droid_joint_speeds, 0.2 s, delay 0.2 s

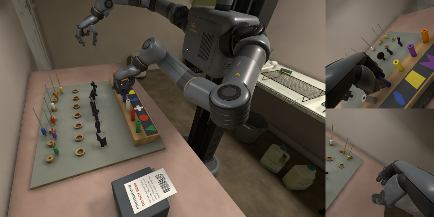R joints 27 96 -21 102 -98 59 -153, 558 -368 1021, 0 1 -100, 99 -10 0, 34, tips 16 21 123, 26 72 124, 6 73 125, -13 40 67. L joints 57 50 -72 133 29 -80 80, 471 -6 924, 4 -2 -100, -96 28 -4, 7, tips 16 -34 124, 24 -57 126, 6 -57 124, -14 -43 56. Torso joints 625. Base. Camera 621 606 1315, -40 -69 -60, -90 43 10

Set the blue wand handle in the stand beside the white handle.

[0.00, 0.00, 0.00, 0.00, 0.00, 0.00, 0.00, 0.64, 0.000, 0.000, 0.000, 0.000, 0.000, 0.000, 0.000, 0.000, 0.000, 0.000, 0.000, 0.000, -0.04, 0.00, -0.03, -0.02, -0.06, 0.04, 0.00, 1.00, 0.000, 0.000, 0.000, 0.000, 0.000, 0.000, 0.000, 0.000, 0.000, 0.000, 0.000, 0.000, 0.000, 0.000, 0.000, 0.00]
